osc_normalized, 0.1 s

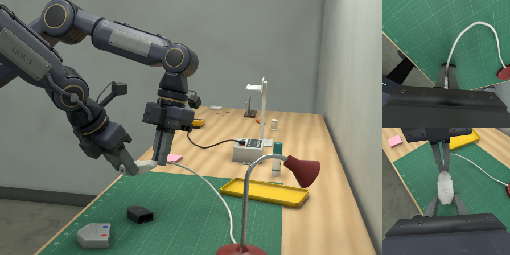R 508 -82 118, 44 45 -77, 71 -71 -1, 39. L 577 -11 116, -17 -18 -97, 72 -69 0, 7. Camera 605 -1149 422, 3 98 -20, 100 -3 4

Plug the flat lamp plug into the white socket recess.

[0.000, 0.000, 0.000, 0.000, 0.000, 0.000, 0.47, -0.011, -0.015, 0.000, 0.000, 0.000, 0.000, 0.99]
